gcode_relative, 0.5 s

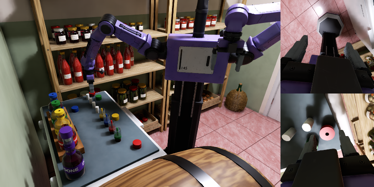R 39 -688 921, 0 0 -100, -90 -44 0, 58. L 321 103 1239, 0 0 -100, 0 -100 0, 94. Base. Camera 1154 -123 1522, -87 -16 -47, -18 98 0

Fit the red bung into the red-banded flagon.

T1 G91 G1 X0.7 Y-0.3 Z-27.9
